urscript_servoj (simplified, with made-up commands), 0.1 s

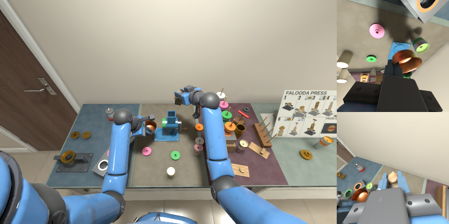R joints -17 24 99 23 -67 -23, 676 45 304, 66 57 -49, 66 -75 1, 27. L joints 6 6 113 21 -102 102, 513 184 148, 29 -32 -90, 95 22 23, 6. Torso joints 775. Base. Camera 106 12 844, 63 10 -77, 16 -99 0
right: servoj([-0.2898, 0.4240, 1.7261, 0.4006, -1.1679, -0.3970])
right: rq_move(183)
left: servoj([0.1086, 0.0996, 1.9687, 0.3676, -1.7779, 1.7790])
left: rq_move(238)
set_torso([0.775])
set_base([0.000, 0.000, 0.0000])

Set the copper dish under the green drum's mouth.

right: servoj([-0.3053, 0.4072, 1.7882, 0.4630, -1.2512, -0.4473])
right: rq_move(255)
left: servoj([0.0976, 0.0585, 1.8935, 0.3847, -1.7279, 1.6843])
left: rq_move(255)
set_base([0.000, 0.000, 0.0001])
